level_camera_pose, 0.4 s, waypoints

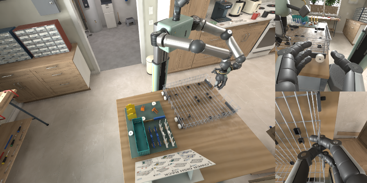R 672 906 790, 5 98 -20, 97 0 23, 0, tips 0 7 141, 23 -16 138, 0 16 151, -23 -10 141. L 710 893 962, -95 15 -26, -27 0 96, 48, tips 0 34 145, 23 -31 146, 0 -32 147, -23 -32 147. Base. Camera 1014, -7 75 66, 100 10 0
R668726448505598480597500523000t500500500i500500500m500500500r500500500 L678723490405515474473500596048t500500500i500500500m500500500r500500500 B500500500

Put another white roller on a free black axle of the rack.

R668728448504598479597501523000t500524478i500498499m500464482r500491494 L677723491405515474473500596049t500501500i500499501
